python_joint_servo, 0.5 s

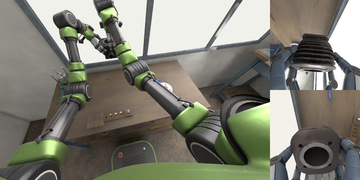R joints -20 72 60 -13 -94 -165, 767 0 347, -1 0 -100, -100 0 1, 97, tips 0 -56 146, 12 58 147, -12 58 147. L joints -3 60 76 24 -89 -153, 767 62 336, 0 -57 -82, 100 1 0, 93, tips 0 55 145, 12 -52 147, -12 -58 146. Torso joints 515. Base. Camera 111 -17 709, 55 -12 -82, -22 -98 0
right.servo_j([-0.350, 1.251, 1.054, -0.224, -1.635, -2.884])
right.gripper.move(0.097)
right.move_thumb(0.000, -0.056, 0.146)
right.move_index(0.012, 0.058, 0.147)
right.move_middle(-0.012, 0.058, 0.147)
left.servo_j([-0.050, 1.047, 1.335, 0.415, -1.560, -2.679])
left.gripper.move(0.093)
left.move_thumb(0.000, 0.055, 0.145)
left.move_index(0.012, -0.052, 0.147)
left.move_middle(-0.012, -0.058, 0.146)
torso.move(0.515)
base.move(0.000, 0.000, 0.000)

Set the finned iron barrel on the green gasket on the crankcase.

right.servo_j([-0.351, 1.254, 1.061, -0.225, -1.642, -2.886])
right.gripper.move(0.083)
right.move_thumb(0.000, -0.023, 0.144)
right.move_index(0.012, 0.028, 0.146)
right.move_middle(-0.012, 0.027, 0.146)
left.servo_j([-0.051, 1.048, 1.340, 0.418, -1.566, -2.676])
left.gripper.move(0.078)
left.move_thumb(0.000, 0.020, 0.142)
left.move_index(0.012, -0.027, 0.145)
left.move_middle(-0.012, -0.026, 0.145)
base.move(-0.010, 0.135, -0.001)
